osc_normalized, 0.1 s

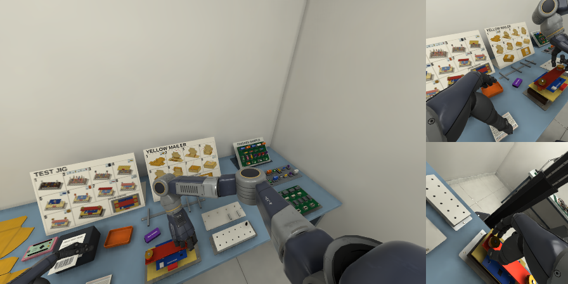R 408 -34 104, 0 1 -100, -97 -26 0, 32, tips 15 23 125, 24 70 126, 6 71 125, -10 40 66, -21 39 59. L 412 304 147, 0 -56 -83, -94 29 -19, 96, tips 15 12 123, 21 -106 124, 4 -106 125, -13 -107 122, -28 -104 102. Base. Camera 117 -29 714, 80 -30 -53, -35 -94 0

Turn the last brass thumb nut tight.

[0.000, 0.000, 0.000, 0.000, 0.000, 0.000, 0.53, 0.000, 0.013, 0.000, 0.000, -0.013, 0.000, 0.000, -0.013, 0.000, 0.000, 0.000, 0.000, 0.000, 0.000, 0.000, 0.000, 0.000, 0.000, 0.000, 0.000, 0.000, -1.00, 0.000, 0.000, 0.000, 0.000, 0.000, 0.000, 0.000, 0.000, 0.000, 0.000, 0.000, 0.000, 0.000, 0.000, 0.000, 0.000, 0.000, 0.000]
